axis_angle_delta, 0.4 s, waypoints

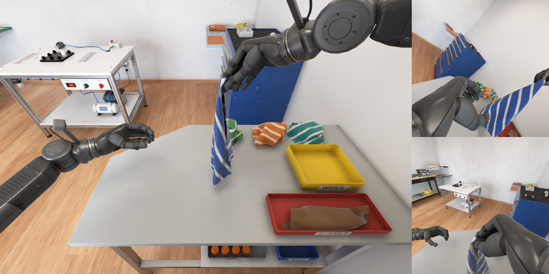R 493 -50 382, -3 59 -81, 98 17 8, 0, tips 14 42 124, 23 51 126, 4 48 125, -13 47 122, -28 49 109. L 497 179 198, -17 -98 -9, -98 17 0, 36, tips 15 -21 124, 21 -73 125, 4 -72 125, -13 -73 122, -27 -75 109. Base. Head 0 40. Camera 103 1 574, 73 0 -68, 0 -100 0

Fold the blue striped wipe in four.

right position: 0.1 -0.1 -0.1; rotation: 0.98 0.21 -0.02 0.1; thumb: 0.3 2.2 -1.0; index: -0.3 -1.5 -0.6; middle: 0.0 -0.5 -0.3; ring: 0.0 0.0 0.0; little: 0.0 0.1 0.0
left position: 0.0 0.0 0.0; gripper: 3.7; thumb: 0.0 0.0 0.0; index: 0.0 0.0 0.1; middle: 0.0 0.0 0.0; ring: -0.1 0.0 0.0; little: 0.0 0.0 0.0
base: 0.0 0.0 0.0
